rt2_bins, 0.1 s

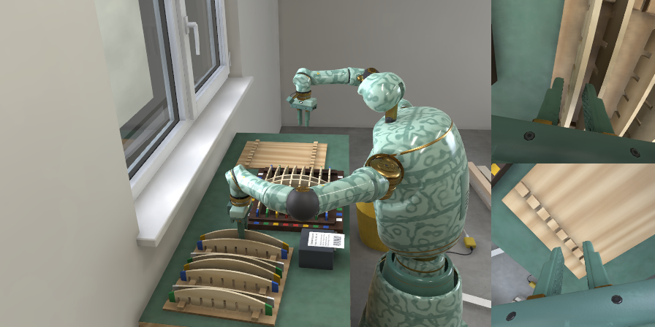R 589 -347 181, 0 0 -100, 98 -18 0, 25. L 539 392 74, -1 1 -100, -20 98 1, 25. Base. Camera -97 1543 1001, 42 -79 -45, -90 -44 -6

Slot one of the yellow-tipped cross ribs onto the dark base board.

0 128 128 128 128 128 128 197 128 128 128 128 128 128 255 128 128 128
